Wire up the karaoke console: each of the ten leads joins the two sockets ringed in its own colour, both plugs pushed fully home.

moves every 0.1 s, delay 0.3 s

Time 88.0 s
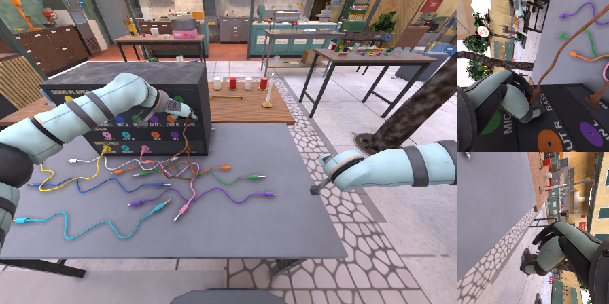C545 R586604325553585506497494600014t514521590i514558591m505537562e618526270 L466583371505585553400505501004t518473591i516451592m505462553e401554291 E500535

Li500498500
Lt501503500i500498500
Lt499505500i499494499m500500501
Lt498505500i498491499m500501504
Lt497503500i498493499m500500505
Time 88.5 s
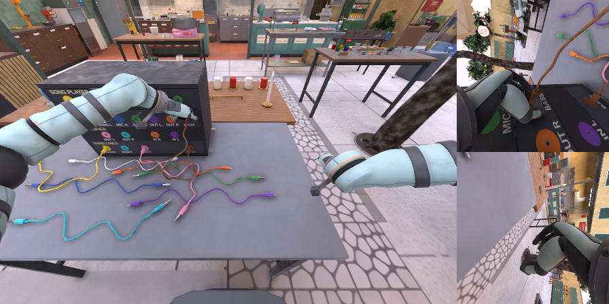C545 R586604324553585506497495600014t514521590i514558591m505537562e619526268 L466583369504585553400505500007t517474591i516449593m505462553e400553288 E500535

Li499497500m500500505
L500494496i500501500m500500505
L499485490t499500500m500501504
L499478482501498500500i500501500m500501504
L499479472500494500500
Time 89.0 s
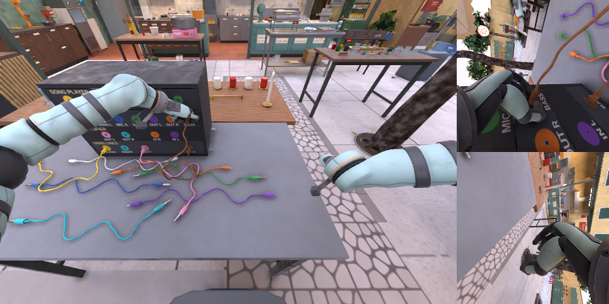C545 R586604324553585506497495600014t514521590i514558591m505537562e619526268 L466583369504585553400505500015t515479590i514441592m505462558e400553288 E500535

L499483463500489499500
L498488458500485500500e479478477
L494492459499483500500e481478476
L486496467499483500500e484482477
L478497474500483500500e485488477
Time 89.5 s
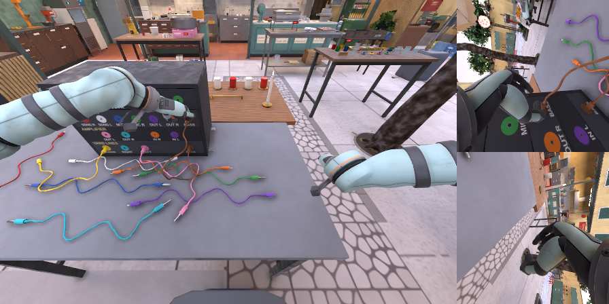C545 R586604324553585506497495600014t514521590i514558591m505537562e619526268 L465574355498584554401505488014t514479590i514442592m505463562e392546281 E500535

L472499480500482500500
L469500483499482500500
L468500484499482500500
L468500484499483500500
L467500484500483500500
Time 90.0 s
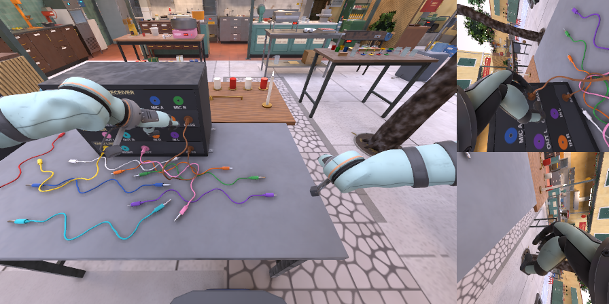C545 R586605325553585506497495600014t514521590i514558591m505537562e619526269 L453574340480584550411505456014t514479590i514442592m505463563e382537268 E500535

L467500484500482500500
L467502485500482500500
L465504486499482500500
L464505486499482500500
L463507486500482501500
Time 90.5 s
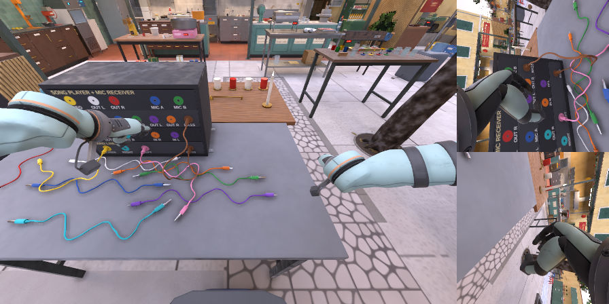C545 R586605325553585506497495600014t514521590i514558591m505537562e619526269 L435574332465585541430506428014t514479590i514442592m505463563e376534254 E500535

L462510487500482501500
L461511487500482500500
L460512487500482500500
L460513488500483501500
L459513488499483501500
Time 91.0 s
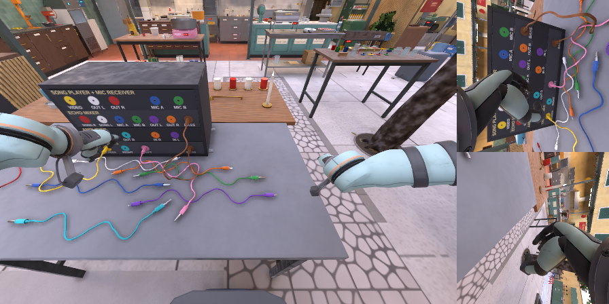C545 R586605325553585506497495600014t514521590i514558591m505537562e619526269 L414579325454585526459506409014t514479590i514442592m505463563e373531241 E500535

L462512489499483500500
L469510490500486500500
L479506493500490501500
L490502496
hold
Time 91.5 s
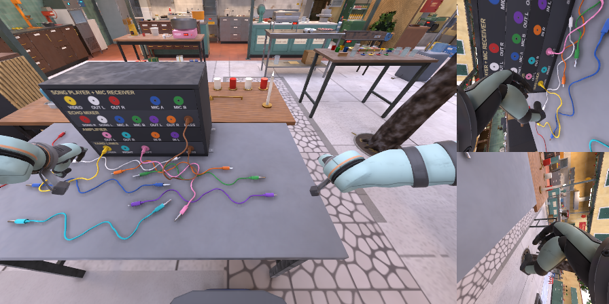C545 R586605325553585506497495600014t514521590i514558591m505537562e619526269 L392587318448585510490505401014t514479590i514442592m505463563e372529232 E500535

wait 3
L501498499
hold
L501498500
hold
hold
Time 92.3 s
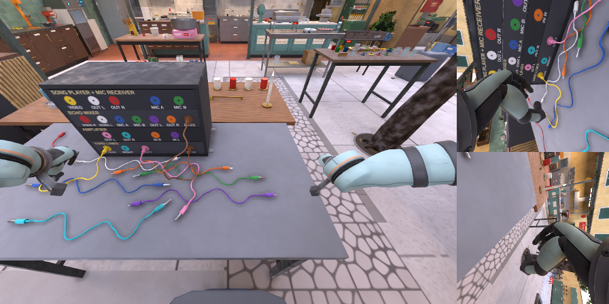C545 R586605325553585506497495600014t514521590i514558591m505537562e619526269 L388589317447585506496505400014t514479590i514442592m505463563e373529230 E500535

hold
B499505500
B498514500
B496526500
L495501498 B494537500
B493546499
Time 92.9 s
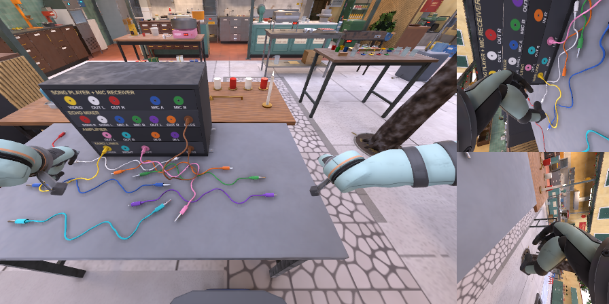C545 R586605325552585506497495600014t514521590i514558591m505537562e618526269 L387588317447584506496505400014t514479590i514442592m505463563e372529230 E500535

B492554499
B491560500
B490562500
B490562499
B491561499
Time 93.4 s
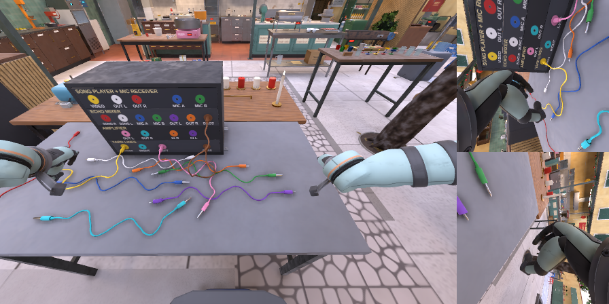C545 R586605325553585506497495600014t514521590i514558591m505537562e618526269 L387588317447585506496505400014t514479590i514442592m505463563e372529230 E500535

B492558500
B492552500
B493543500
B495534500
B497523500
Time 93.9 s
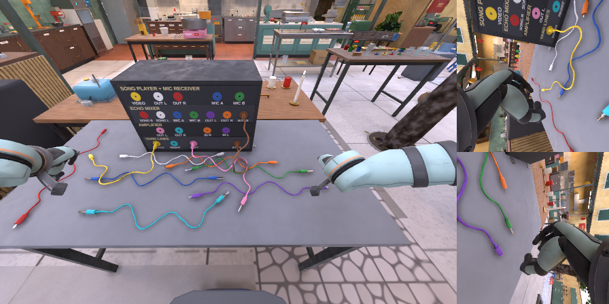C545 R587605325553585506497494600014t514521590i514558591m505537562e619526269 L388589317447585506496505400014t514479590i514442592m505463563e373529231 E500535

B498511500
hold
hold
hold
hold
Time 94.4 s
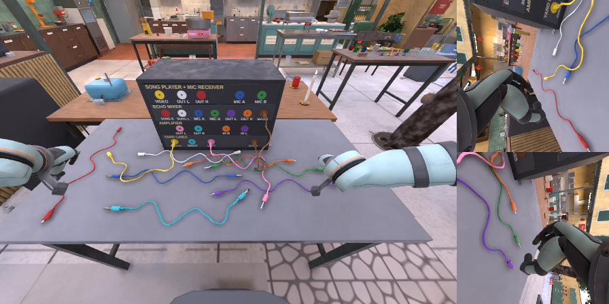C545 R588604325553585506497495600014t514521590i514558591m505537562e621526269 L389589317447585506496505400014t514479590i514442592m505463563e374529231 E500535

hold
hold
hold
hold
hold
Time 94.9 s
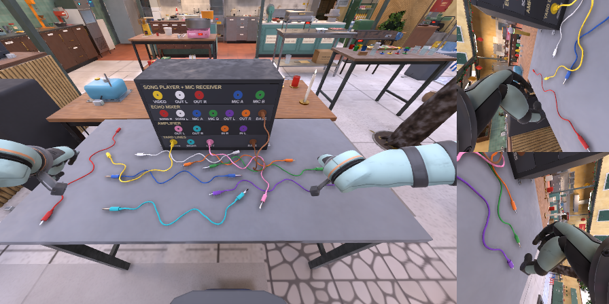C545 R586605325553585506497495600014t514521590i514558591m505537562e619526269 L388588317447585506496505400014t514479590i514442592m505463563e372529231 E500535

hold
hold
hold
Le498505501
hold
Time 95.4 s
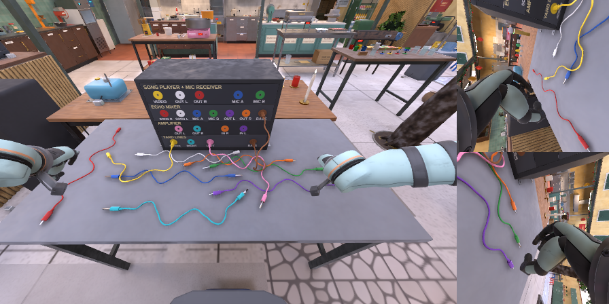C545 R586605325553585506497495600014t514521590i514558591m505537562e619526269 L388588317447585506496505400014t514479590i514442592m505463563e372529231 E500535

hold
Le498503501
hold
Le498504501
hold
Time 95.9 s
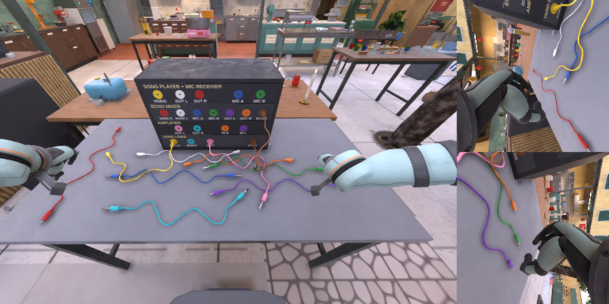C545 R586604324553585506497495600014t514521590i514558591m505537562e619526268 L388588317447585506496505400014t514479590i514442592m505463563e372530230 E500535

Le498504501
hold
hold
hold
L509500499500505500500
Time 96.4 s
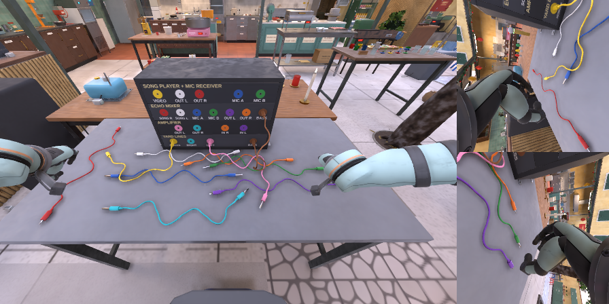C545 R586604324553585506497495600014t514521590i514558591m505537562e619526268 L388588317447585506496505400014t514479590i514442592m505463563e372531230 E500535

L519501499500511500500
L526502498500515500500
L530503498500517500500
L531504499500518500500
L531504499500518499500
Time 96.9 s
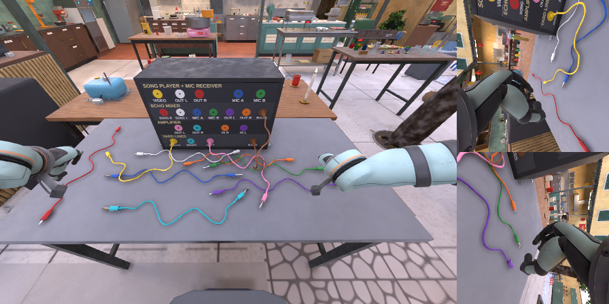C545 R586604324553585506497495600014t514521590i514558591m505537562e619526268 L392588317448585511488505401014t514479590i514442592m505463563e372532230 E500535

L531504499500518499500
L532504498500519499500
L531504498500519500500
L531503499500518500500
L531503499500518499500
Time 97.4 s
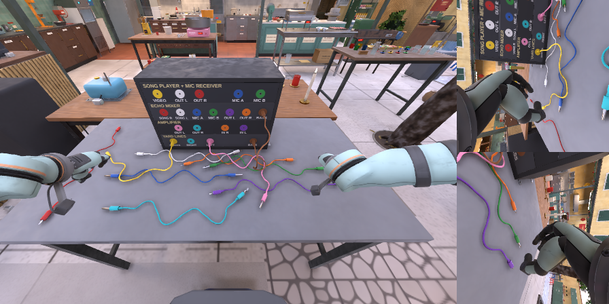C545 R586604324553585506497495600014t514521590i514558591m505537562e619526268 L409591317454585527456505410014t514479590i514442592m505463563e372531232 E500535

L530504499500518499500
L530504499500518499500
L531504499500519500500
L530504499500519500500e506495521
L530503500500518499500e507494522
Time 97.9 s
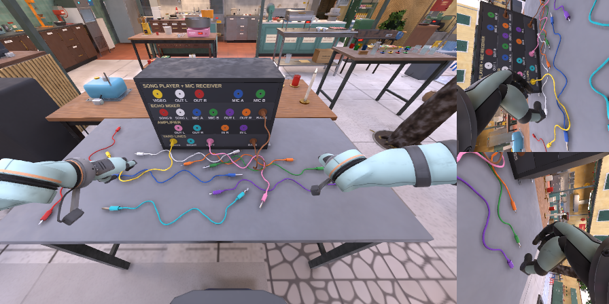C545 R586604324553585506497495600014t514521590i514558591m505537562e619526268 L426594317466585541428505431014t514479590i514442592m505463563e373530238 E500535

L530503500500518499500e508495523
L530504499500518500500e510496525
L530503499500518500500e510496525
L530503499500518499500e513494526
L529504500500518499500
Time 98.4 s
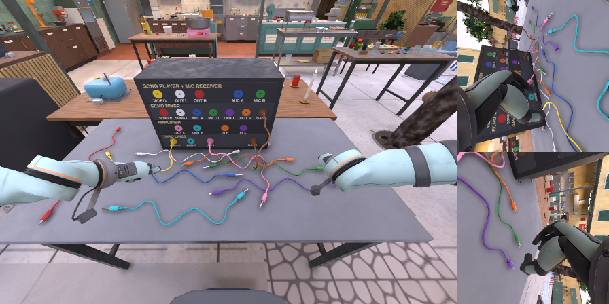C545 R586604324553585506497495600014t514521590i514558591m505537562e619526268 L444597318483585550408505460014t514479590i514442592m505463563e376528249 E500535

L529504500500518500500
L529503500500518500500
L529504499500518500500
L529504499501518500500
L529503500500518499500
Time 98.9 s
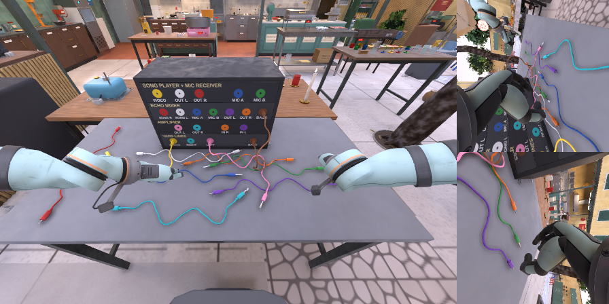C545 R586604324553585506497495600014t514521590i514558591m505537562e619525268 L461599318501585553400505494014t514479590i514442592m505463563e384524263 E500535

L529503500500519499500
L530503500500519500500
L530504500500518500500
L529504500500518500500
L529503500500518500500
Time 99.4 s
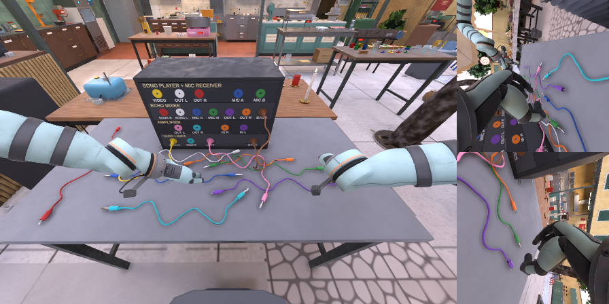C545 R586604324553585506497495600014t514521590i514558591m505537562e619525268 L477602318520585549404506529014t514479590i514442592m505463563e401515278 E500535

L529504501500518500500
L531507501501518500500e533513519
L533511500501516499500
L533522500500511499500
L532532500500506500500
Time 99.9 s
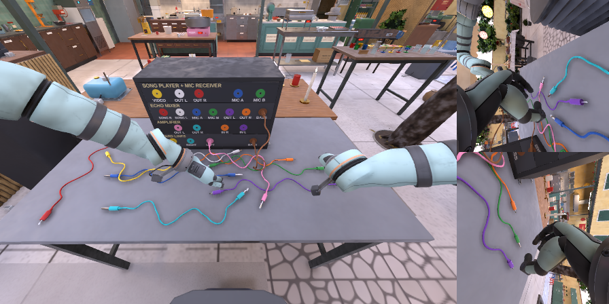C545 R586604324553585506497495600014t514521590i514558591m505537562e619525268 L494605318535585539420505560014t514479590i514442592m505463563e423512289 E500535

L526532500
L519525500
L509513499501500499500
hold
hold
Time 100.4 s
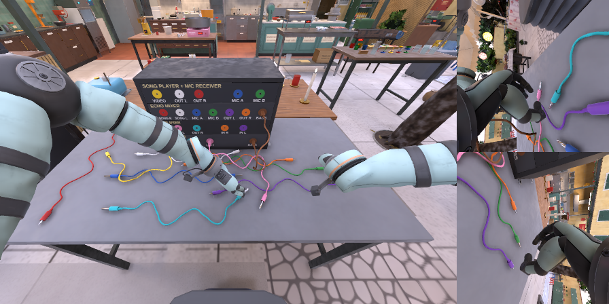C545 R586604324553585506497495600014t514521590i514558591m505537562e619526268 L512619319542585532433505574014t514479590i514442592m505463563e439527298 E500535

hold
hold
hold
hold
L498499499
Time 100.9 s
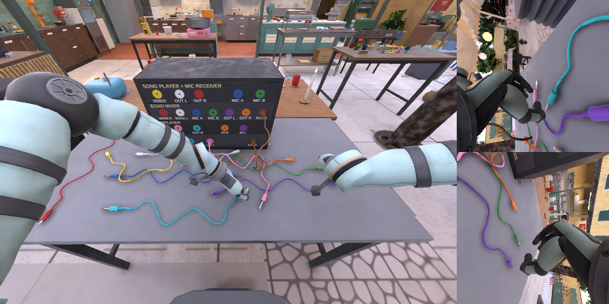C545 R586604324553585506497495600014t514521590i514558591m505537562e619526268 L515623319542585532433505574014t514479590i514442592m505463563e440531300 E500535

hold
L498498499
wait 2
L500510499
L501522499
L500523499500499500500
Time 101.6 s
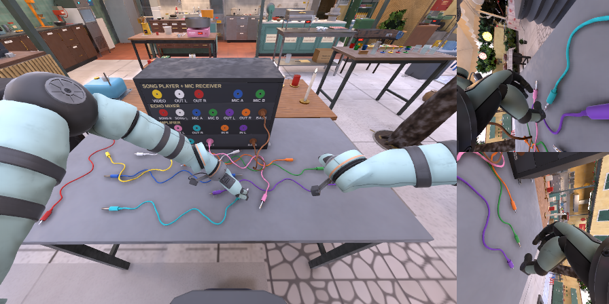C545 R586604324553585506497495600014t514521590i514558591m505537562e619526268 L514623319542585532433505574014t514479590i514442592m505463563e440530300 E500535

L499519499
L499510499
hold
hold
Lt500498500i500503500
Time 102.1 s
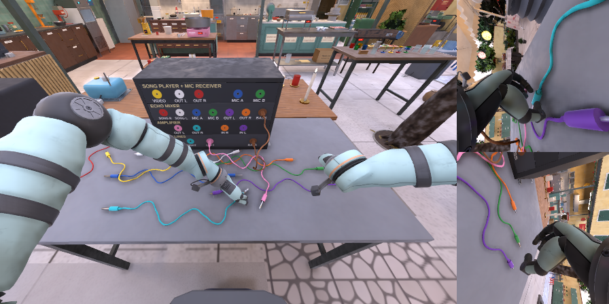C545 R586604324553585506497495600014t514521590i514558591m505537562e619526268 L515632319542585532432505574014t514479590i514442592m505463563e441539301 E500535

Lt500495500i500505500
hold
Li500505500
Li500505500
Lt500499500i500505500
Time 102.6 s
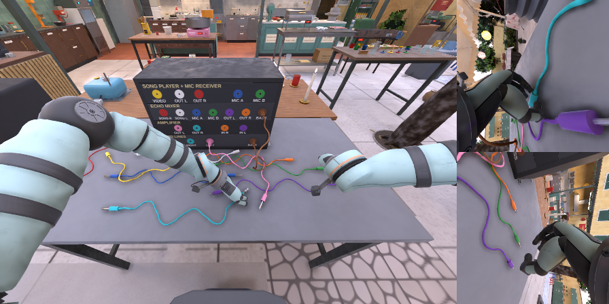C545 R586604324553585506497495600014t514521590i514558591m505537562e619526268 L515633319542585533432505573011t514477590i514444592m505463563e441540302 E500535

Lt500498500i501505500
Lt500501499i500501499
Lt501498498i501503497m500500498
Lt501494497i501506496m500500497
Lt501493497
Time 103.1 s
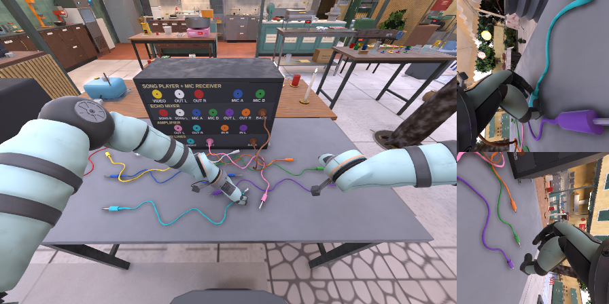C545 R586604324553585506497495600014t514521590i514558591m505537562e619526268 L515633319542585533432505573005t514474591i515450592m505463563e441540302 E500535

Lt500493497i501507497m500500497
Lm500500497
hold
Lm500500497
L499496499t501491496i502509495
